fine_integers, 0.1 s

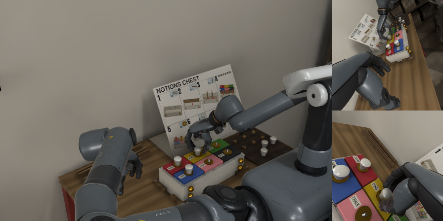R 560 -90 117, 0 -1 -100, 88 48 -1, 30, tips 16 23 123, 26 69 124, 6 70 125, -13 40 64. L 438 260 210, 1 0 -100, -52 85 0, 66, tips 17 -6 124, 27 -88 125, 6 -88 125, -13 -40 67. Base. Camera -333 623 936, 73 -47 -50, -54 -84 0
55979,-8974,11723,16015,26982,-157,2950,1642,2322,12333,2552,6884,12443,560,6960,12491,-1318,4043,6378,43818,25983,20986,-8508,30173,-33,6553,1664,-565,12377,2729,-8776,12504,560,-8760,12453,-1311,-4029,6652,0,0,0

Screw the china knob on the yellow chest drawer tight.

56078,-9088,11738,11674,29158,-158,2963,1640,2416,12346,2552,6989,12443,560,6901,12490,-1335,4034,6551,43824,26012,20917,-8504,30180,-27,6579,1682,-574,12376,2779,-8845,12500,560,-8759,12455,-1317,-4028,6663,-5,1,4
